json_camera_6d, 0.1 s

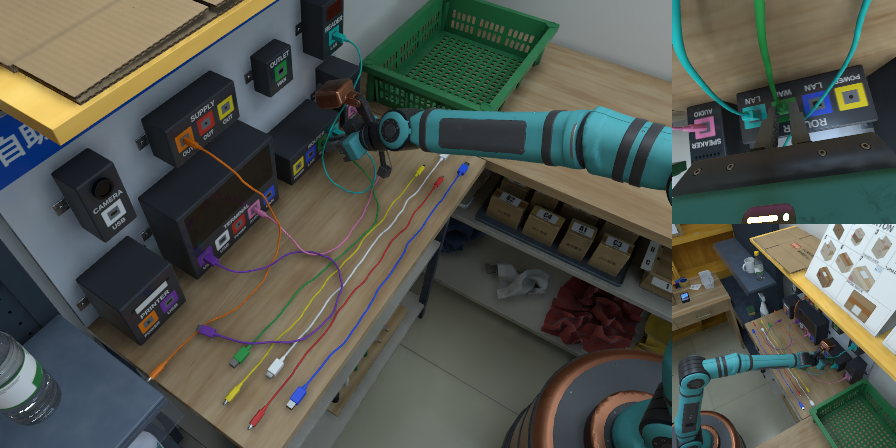R -10 -188 1248, -67 2 74, -56 64 -52, 16. Camera 906, 0 -63 -78
{"arm": {"position": [-0.010, -0.188, 1.248], "rotation": [0.485, 0.768, 0.418, -0.562, 0.640, -0.524], "gripper": 0.016}}

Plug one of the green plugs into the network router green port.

{"arm": {"position": [-0.018, -0.192, 1.251], "rotation": [0.480, 0.768, 0.423, -0.562, 0.640, -0.525], "gripper": 0.000}}
